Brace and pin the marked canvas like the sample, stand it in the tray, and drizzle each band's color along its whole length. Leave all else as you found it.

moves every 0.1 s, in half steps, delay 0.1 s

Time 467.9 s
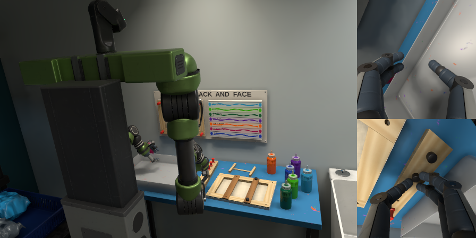C517 R507685567487598516403491476007t500485645i512513647m488506646e492644469 L448674640553564555512558420046t500532645i512469647m488469647e397640540

hold
R499500497
R499490497
R499478497
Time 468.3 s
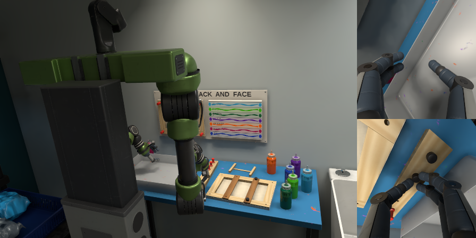C517 R506685567487598516403491476006t500486645i512512647m488506646e492644469 L448674640553564555512558420046t500532645i512469647m488469647e397640540

R499452497t500503499
R506434494502504501500
R536440466499518502500
R572460433499534502500
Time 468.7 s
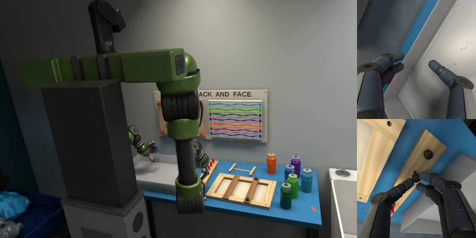C517 R507678566487598516403491477005t500487645i512513647m488506646e492644470 L448674640553564555512558420046t500532645i512469647m488469647e397640540

R601482402499548504500
R615490392499556502500
R615494390497556501500
R608498398497554501500
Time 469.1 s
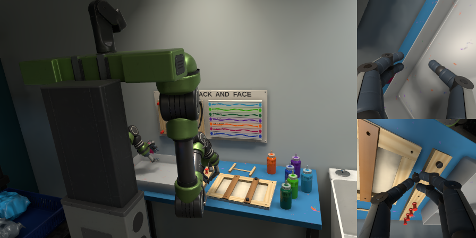C517 R523674551489598519401489504006t500487645i512513647m488506646e490644461 L448674640553564555512558420046t500532645i512469647m488469647e397640540

R582510421497540501500
R553520448498528499500i500494498
R525520474i500493498
R510512489i500494498
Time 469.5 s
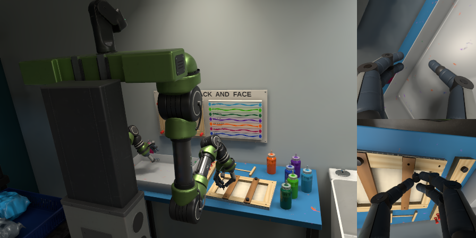C517 R536676539493598520404488526006t500487645i512513647m488506646e488644458 L448674640553564555512558420046t500532645i512469647m488469647e397640540

hold
R501500498500500500500
hold
hold
R499512497
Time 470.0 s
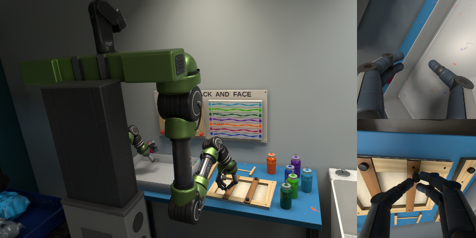C517 R537677538493598520405488527006t500487645i512513647m488506646e487644458 L448674640553564555512558420046t500532645i512469647m488469647e397640540

R499522496499500502500
R499530496
R499528496
R499524497
